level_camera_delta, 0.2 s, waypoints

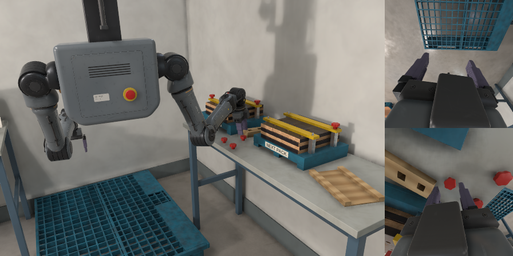R 247 590 1576, 16 98 8, -53 15 -83, 48. L -668 653 1538, 0 100 0, 95 0 30, 94. Base. Camera 1501, -2 34 94, 100 5 0

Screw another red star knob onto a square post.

R502509501495500510500 L500500500
